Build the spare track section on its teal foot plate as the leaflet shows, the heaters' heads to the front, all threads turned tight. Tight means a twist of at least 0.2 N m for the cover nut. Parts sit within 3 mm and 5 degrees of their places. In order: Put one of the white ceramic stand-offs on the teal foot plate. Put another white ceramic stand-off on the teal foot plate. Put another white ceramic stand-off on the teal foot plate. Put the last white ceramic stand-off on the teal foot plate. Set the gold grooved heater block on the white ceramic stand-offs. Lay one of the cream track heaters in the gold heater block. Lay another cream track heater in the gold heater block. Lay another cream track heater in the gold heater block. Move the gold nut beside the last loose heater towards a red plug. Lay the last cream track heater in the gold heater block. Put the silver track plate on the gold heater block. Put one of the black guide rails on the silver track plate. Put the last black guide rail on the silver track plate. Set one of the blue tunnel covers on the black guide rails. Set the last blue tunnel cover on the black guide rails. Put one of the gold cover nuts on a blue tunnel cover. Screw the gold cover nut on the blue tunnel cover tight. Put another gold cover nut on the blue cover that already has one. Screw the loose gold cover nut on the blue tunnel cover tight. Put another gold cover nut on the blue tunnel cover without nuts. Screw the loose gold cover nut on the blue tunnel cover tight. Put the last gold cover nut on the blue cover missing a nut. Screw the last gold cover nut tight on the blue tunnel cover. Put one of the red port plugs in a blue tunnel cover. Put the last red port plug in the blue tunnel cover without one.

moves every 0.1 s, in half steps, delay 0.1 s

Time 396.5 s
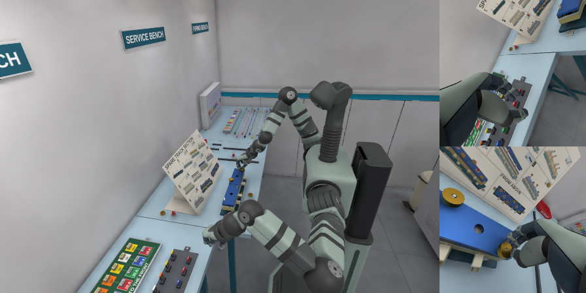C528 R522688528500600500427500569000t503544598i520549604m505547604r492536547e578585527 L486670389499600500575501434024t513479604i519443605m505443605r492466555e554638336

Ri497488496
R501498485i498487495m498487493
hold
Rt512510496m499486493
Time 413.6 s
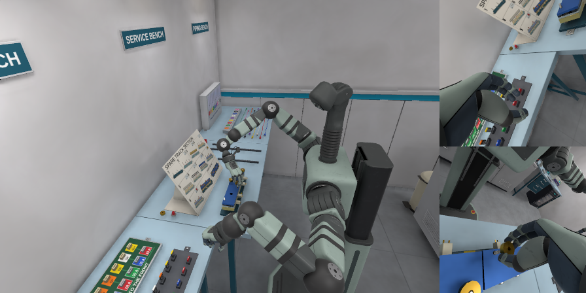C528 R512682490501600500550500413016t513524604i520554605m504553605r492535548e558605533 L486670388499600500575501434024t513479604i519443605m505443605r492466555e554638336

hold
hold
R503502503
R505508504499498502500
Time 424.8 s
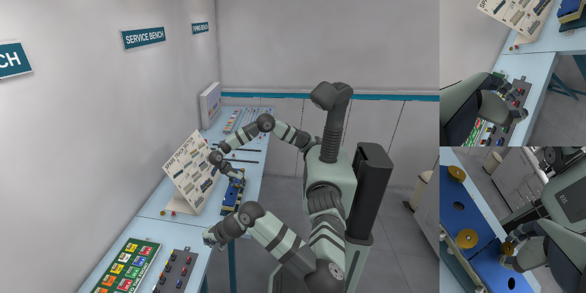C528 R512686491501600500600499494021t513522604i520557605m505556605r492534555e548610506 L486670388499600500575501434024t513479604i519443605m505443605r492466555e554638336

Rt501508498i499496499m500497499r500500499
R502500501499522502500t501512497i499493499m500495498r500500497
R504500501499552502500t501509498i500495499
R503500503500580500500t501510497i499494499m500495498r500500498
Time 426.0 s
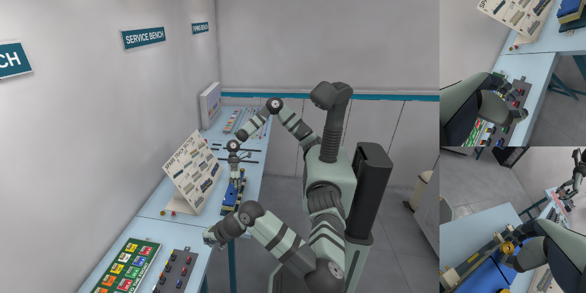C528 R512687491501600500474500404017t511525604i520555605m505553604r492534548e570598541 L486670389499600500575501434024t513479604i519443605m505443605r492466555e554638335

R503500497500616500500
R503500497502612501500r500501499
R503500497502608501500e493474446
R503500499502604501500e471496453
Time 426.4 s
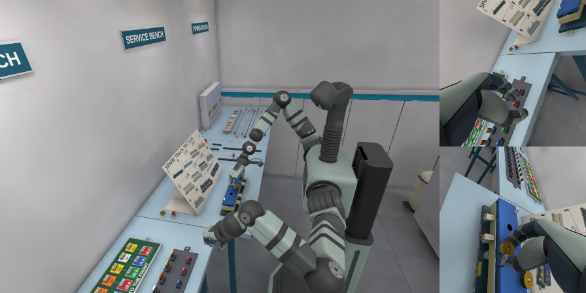C528 R512687491501600500410501457017t511525604i519555605m505553604r492535547e574591533 L487669389499600500575501434024t513479604i519443605m505443605r492466555e554638336

R503498499499602502500e460500430
R501498498499604502500
R501498498502608501500t506520493
R501498498502614501500e465512371
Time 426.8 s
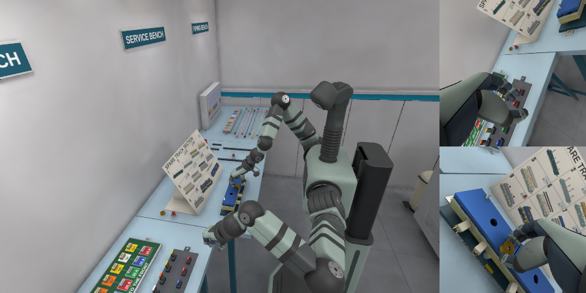C528 R512687491501600499403501524017t511524604i519555605m505553604r492536547e568590520 L486670389499600500575501434024t513479604i519443605m505443605r492466555e554638336

R498500499502618501500
R498500499500612500500
R498498499500594500500e458548446
R500498500502570501500t504514496i499494498m500496498e458550476
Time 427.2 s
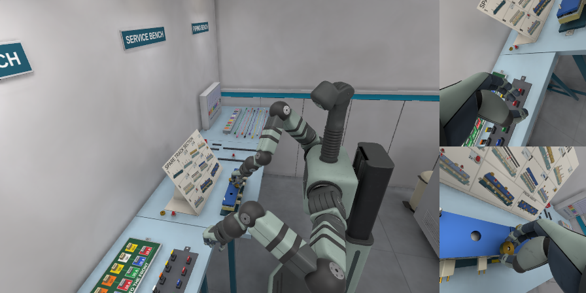C528 R512687491500600500461500592017t512524604i519555605m505553604r492536547e559597496 L487670388499600500575501434024t513479604i519443605m505443605r492466555e554637336

R500498500500538500500t501503500i500498500m500499500
R500498500500504500500t500499500i500501500m500501500
R500498500500466500500e519478501
R500500500500434500500t501500500i500501500
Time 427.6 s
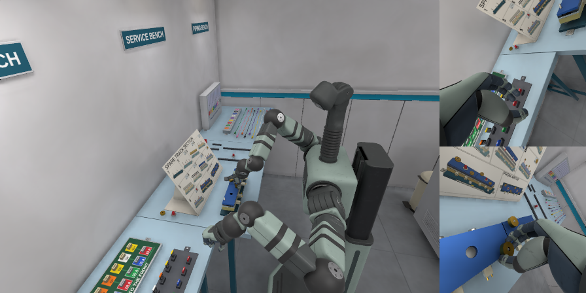C528 R512687491500600500479500598020t510522604i519556605m504554605r492536547e558598495 L486670388499600500575501434024t513479604i519443605m505443605r492466555e554638336

R502500501500408500500t501500500i500501500m500501500
R502500501498390499500t501497500i500504500m500503500
R504500501498384499500t500497499i500503500m500503499
R503500503499388502500i500501500
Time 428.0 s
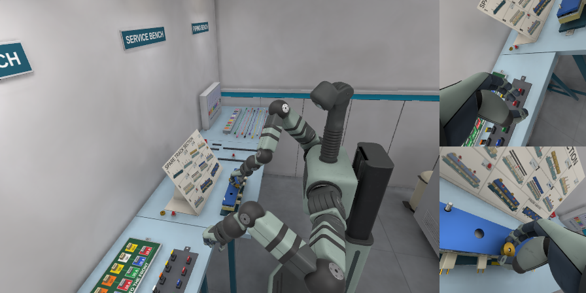C528 R512687490501600500419501559025t512520604i519558605m504557605r492536547e565591511 L486670388499600500575501434024t513479604i519443605m505443605r492466555e554638336

R504500501499394502500t500499500m500502500r500499503e537496606
R502500501500400500500i500501500m501502501r500498505e538502593
R502498501500400500500r500498506e535504571
R502498501500396500500r500499505e522512560
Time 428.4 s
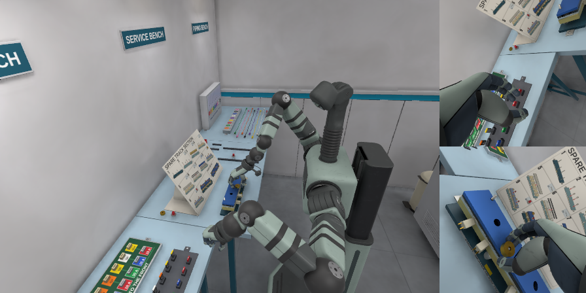C528 R512687490501600500401501484028t512518604i519559605m505559605r492534551e573590532 L486670388499600500575501434024t513479604i519443605m505443605r492466555e554638336

R500496500499392502500m500501500
R500498500497388501500t501500500r500500502
R501500503498384499500
R501500503500382500500
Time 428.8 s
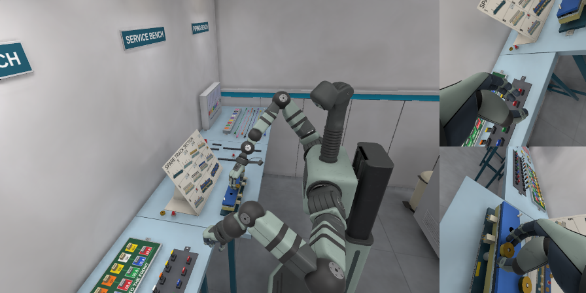C528 R512687490501600499436500423029t512518604i519560605m505560605r492533554e573595541 L486670388499600500575501434024t513479604i519443605m505443605r492466555e554638335

R503500499499384502500
R504500500500384500500
R506498502500384500500
R504498501500384500500
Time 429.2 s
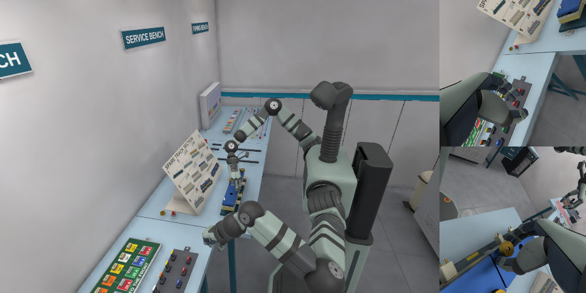C528 R512687490500600500519500402029t513518604i519560605m505560605r492533555e562602535 L486670388499600500575501434024t513479604i519443605m505443605r492466555e554638335

R504500501500384500500
R504500501500386500500t500499500i500501500
R504498501500398500500t500503500i500498500m500497500
R506498502500416500500t500504500i500496500m500496500
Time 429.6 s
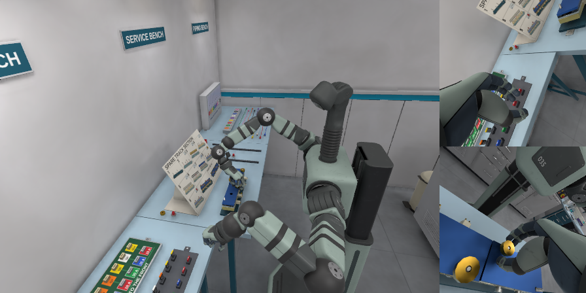C528 R512687491500600500592500461030t513518604i519560605m505560605r492533555e549609513 L486670388499600500575501434024t513479604i519443605m505443605r492466555e554638335

R506498502500446500500m500496500
R504498501500478500500t500504500i500496500m500496500
Ri500496500m500496500
Rt500499500i500501500m500496500
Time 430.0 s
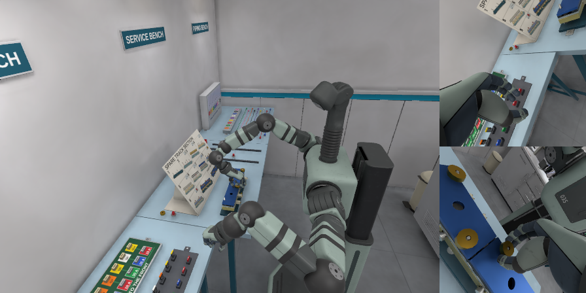C528 R512687490500600500600500493022t513522604i520557605m505556605r492533555e549609506 L486670388499600500575501434024t513479604i519443605m505443605r492466555e554638335

Rt500504499i500499499m500499499
R504500501502518501500t501513497i499495499m500495498r500501498
R501500503502548501500t501515496i499493498m500494497r500500497
R503500503500578500500t502514496
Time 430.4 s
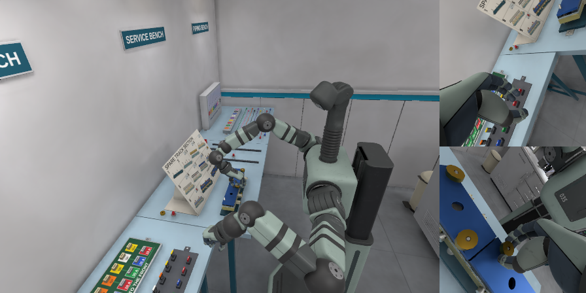C528 R512687491500600501599500488020t512523604i520556605m505555605r492534555e549609507 L486670388499600500575501434024t513479604i519443605m505443605r492466555e554638335

R503500503498600499500i499493498m500493497r500500498
R504498501500612500500t503515495i499492498m499492497r500500498
R504498501500616500500t503518495i499491498r500500498e550476589
R504500501499616502500t503519494i499490498m499491497r500500498
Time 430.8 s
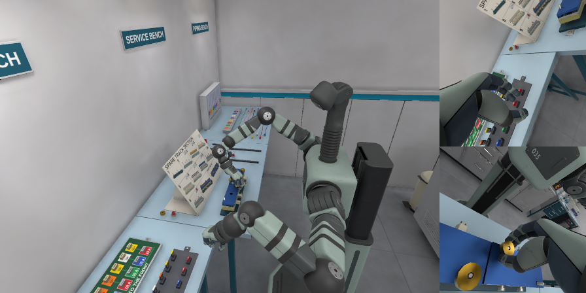C528 R512687491501600500568500426018t512524604i519555605m505554604r492534551e554606524 L486670389499600500575501434024t513479604i519443605m505443605r492466555e554638335

R504498500500616500500t503517495i499492498m500493498r500500498
R504498500500616500500t503518494i499491497m500492497r500501498
R504500500500614500500t503520493i499490497
R504500500500614500500i499491497r500501499e544472514
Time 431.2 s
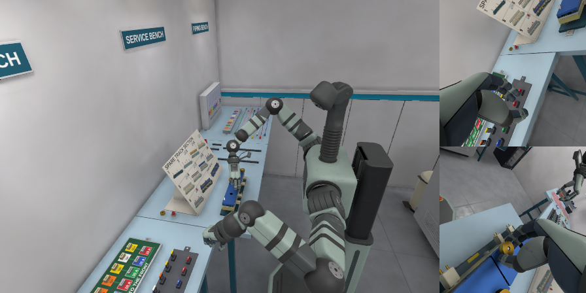C528 R512687490501600500486500401018t512524604i519555605m505553605r492534549e567600539 L486670389499600500575501434024t513479604i519443605m505443605r492466555e554638335

R503500499500616500500t504520493r500501499
R503500499502612501500
R503500499502608501500e495472445
R503500497500606500500e471496451
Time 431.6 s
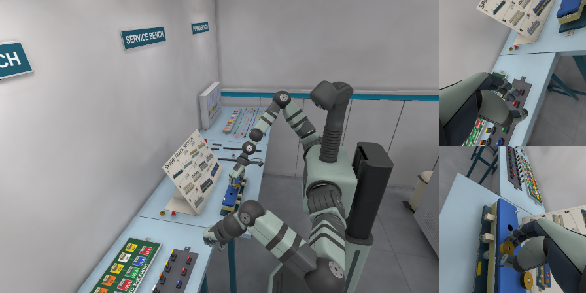C528 R512687491501600499416500446017t512524604i520555605m505553605r492535548e574592537 L487669389499600500575501434024t513479604i519443605m505443605r492466555e554638335

R501500498500602500500e458502431
R501500498502602501500
R501500498502608501500
R501500498502614501500e464512373
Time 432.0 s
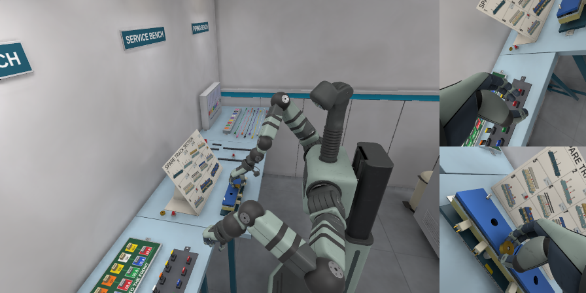C528 R512687491501600499402501521017t512524604i520555605m505553604r492536547e568590521 L486670389499600500575501434024t513479604i519443605m505443605r492466555e554638336

R498500499502616501500
R498500499500614500500
R500498500500596500500e460548442
R500500500500572500500t504515496i499494498m500495498e457550473
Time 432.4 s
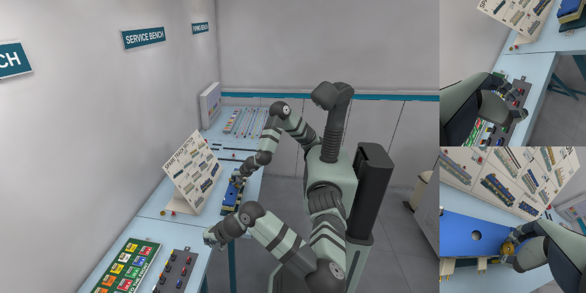C528 R512687491500600500460500592017t511524604i520554605m505553605r492536547e559597496 L487670388499600500575501434024t513479604i519443605m505443605r492466555e554638336

R500500500500542500500t501504499i500498499m500498499
R500498500500510500500t501500500i500501500m500501500
R502500501500470500500t501500500e516482502
R502500501500436500500t501500500i500501500m500501500
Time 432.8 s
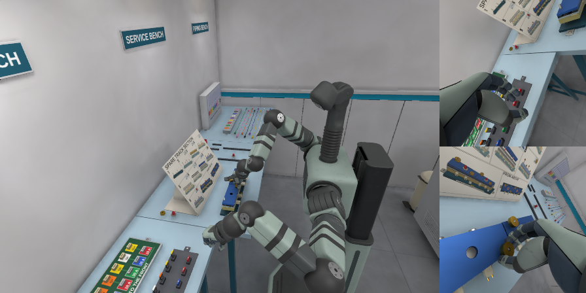C528 R512687491500600500480500598021t511521604i520555605m504555605r492536547e557599495 L486670388499600500575501434024t513479604i519443605m505443605r492466555e554638336

R504500501500410500500t501500500i500502500m500501500
R504500501498392499500t500498499i500504500m500503499
R502500501498386499500t500496499m500504499
R502500501500386500500t500497500m500503500
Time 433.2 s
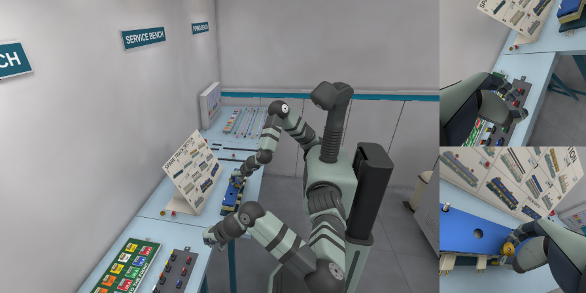C528 R512687491500600500428500569024t512520604i520557605m504556605r492536547e563592506 L486670388499600500575501434024t513479604i519443605m505443605r492466555e554638336

R502500501500394500500m500502501r500499503e538494604
R502500501500400500500r500499504e542494582
R503498499499402502500t501500500i500501500m501501500r500498505e535502573
R503498499499404502500m501501500r500499505e523512564
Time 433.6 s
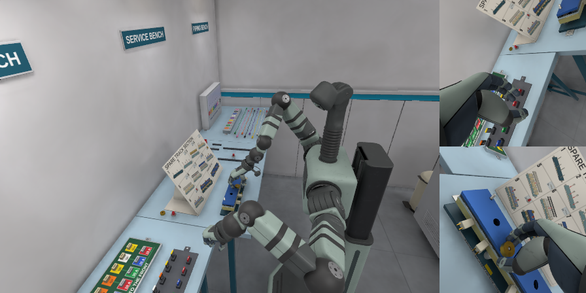C528 R512688490501600500401501486029t512517604i520559605m505560605r492534551e573590531 L486670388499600500575501434024t513479604i519443605m505443605r492466555e554638336

R502498501500400500500
R500498500500392500500
R499498502497386501500r500500501
R501500503497384501500
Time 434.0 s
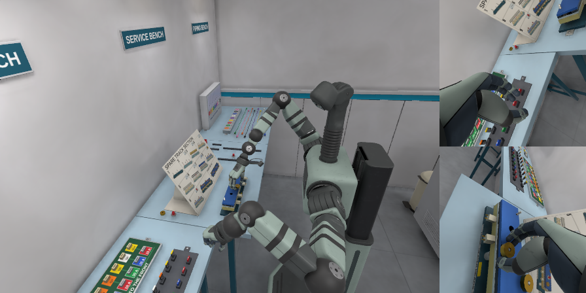C528 R512687490501600500431500428030t512518604i520560605m505560605r492534555e573595540 L486670388499600500575501434024t513479604i519443605m505443605r492466555e554638336

R504500501500384500500
R504498500500382500500
R504498500500384500500
R504500501500384500500i500501501
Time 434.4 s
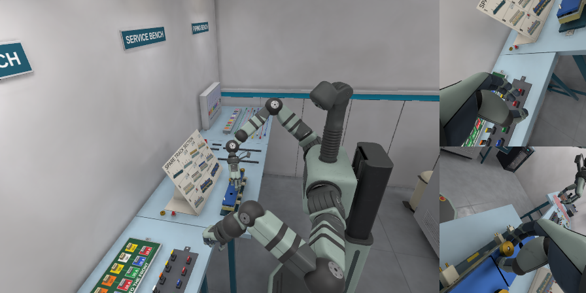C528 R512687490500600500512499401030t512518604i520560605m505560605r492533555e563602537 L486670388499600500575501434024t513479604i519443605m505443605r492466555e554638335

R504500501500384500500
R504500501500386500500
R506498500500392500500t500502501i500497500m500498501
R506498502500410500500t500504501i500494500m500496501
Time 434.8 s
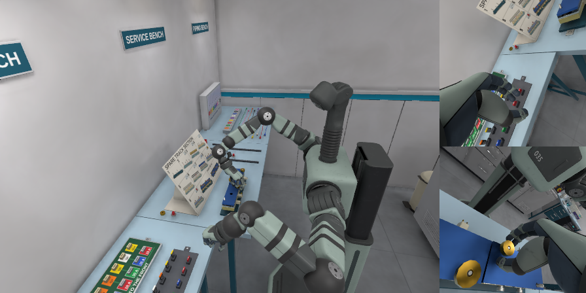C528 R512687491500600500584500446030t512518604i520561606m505560605r492533555e551608519 L486670388499600500575501434024t513479604i519443605m505443605r492466555e554638335

R504498501500436500500t500505500i500494500m500495500
R504500501500470500500t500506500i500494500m500494500
Rt500506500i500499500m500494500
R501500503500500500500t500502499i500497499m500499499
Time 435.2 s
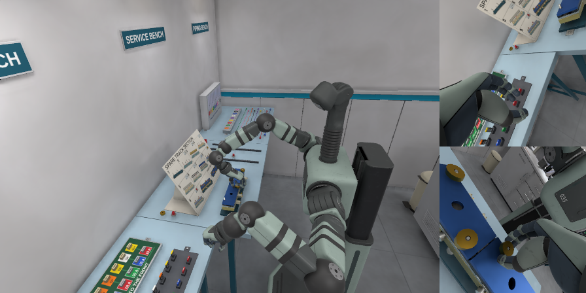C528 R512687490500600500600500492021t513522605i520556606m505555606r492533555e549609506 L486670388499600500575501434024t513479604i519443605m505443605r492466555e554638336

R501500503t501510497i499493498m500496498r500500499
Rt502518494i499489497m499491496r500500497
R503498503500512500500t502521493i498487496m499489495
R503498503500538500500i498488496r500500498
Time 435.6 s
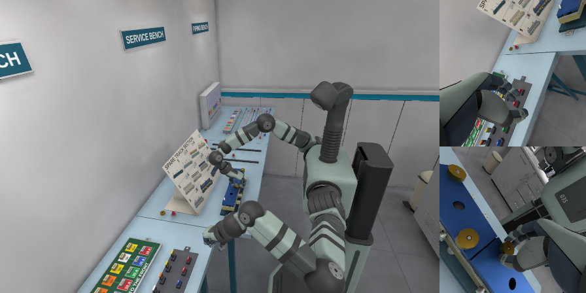C528 R512687491501600500600499491018t513524604i520555606m505554605r492534553e549609507 L486670388499600500575501434024t513479604i519443605m505443605r492466555e554638336

R504500501500568500500i498488496m500490496r500500498
R502498501499594502500t503520493r500500498
R502498501500610500500r500500498
R502498501500614500500
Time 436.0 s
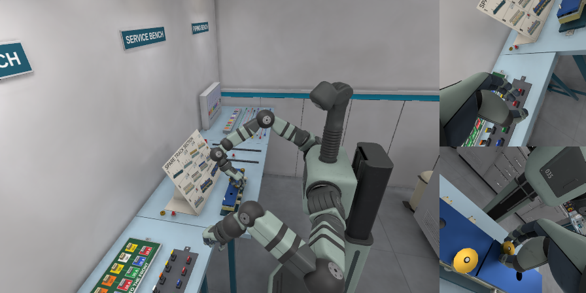C528 R512687491500600500579500439017t511524604i521554605m505554605r492534551e553607524 L486670389499600500575501434024t513479604i519443605m505443605r492466555e554638336

R502498501500614500500t504520493r500500498e554476584
R502498501500616500500
R502498501500616500500
R503498499500614500500r500501499
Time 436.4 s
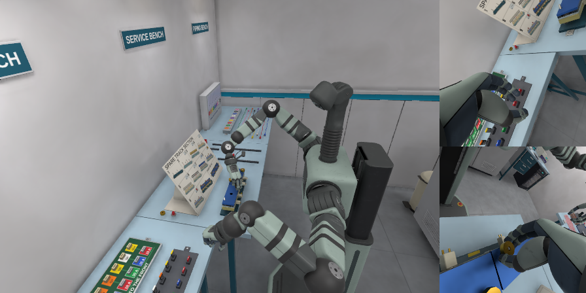C528 R512687490501600500503500400017t512524604i521554605m505554605r492534549e566601539 L486670388499600500575501434024t513479604i519443605m505443605r492466555e554638335

R503498499502614501500
R503498499502616501500
R503500499500614500500e519466467
R503500499499608502500t505521492i497488496r500501499e499472451
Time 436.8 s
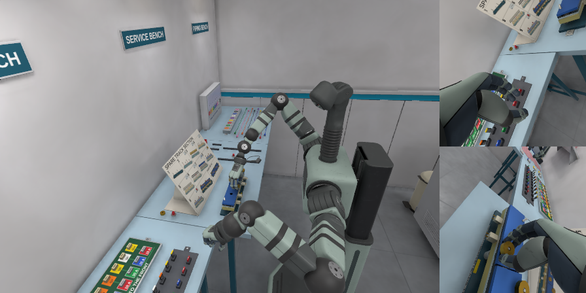C528 R512687490501600500433501426017t511524604i521554605m505554605r492535548e573595540 L486670388499600500575501434024t513479604i519443605m505443605r492466555e554638335

R502500501502606501500e477488449
R502500501500604500500e457500437
R500498500500602500500e457494403
R501498498502606501500
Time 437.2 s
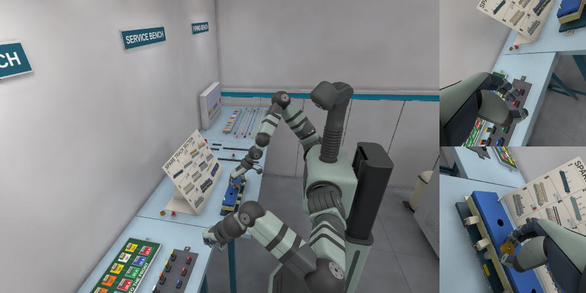C528 R512688491501600499400501506017t512524604i520554605m505554605r492535547e568591524 L486670388499600500575501434024t513479604i519443605m505443605r492466555e554638335

R501498498502612501500
R500500500500616500500
R500500500500616500500e462538409
R500498500500602500500
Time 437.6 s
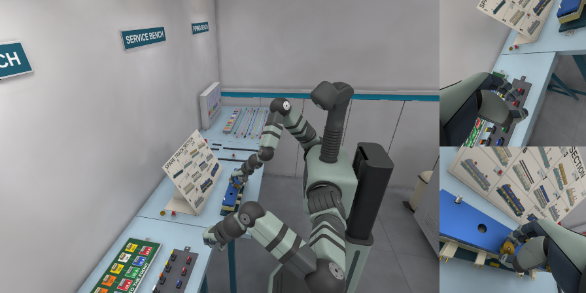C528 R512687491500600500438500579017t512524604i520554605m505553605r492535547e561594499 L487670388499600500575501434024t513479604i519443605m505443605r492466555e554638336

R500498500500582500500t504519494i498490497m500492497r500501500e462548460
R503498499500550500500t502508498i499496499m500497499
Rt501500500i500501500m500500499r500499500
R502498501500482500500t501499500m500500499r500499500
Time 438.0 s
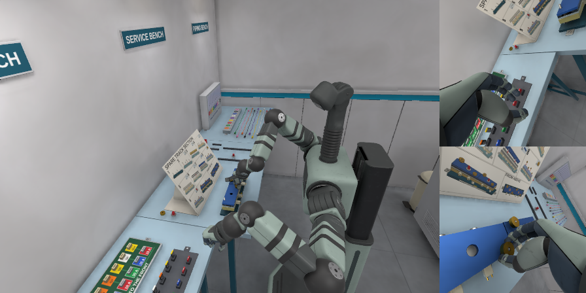C528 R512687491500600500484500599019t512523604i520554606m504554605r492536547e556600494 L486670388499600500575501434024t513479604i519443605m505443605r492466555e554638336

R500500500500446500500i500501500m500501500e524470515
R502500501498416499500t501500500
R504500501498396499500t500498500i500502500m500502500
R504500501498388499500t499495500i500505500m500505500r500500502
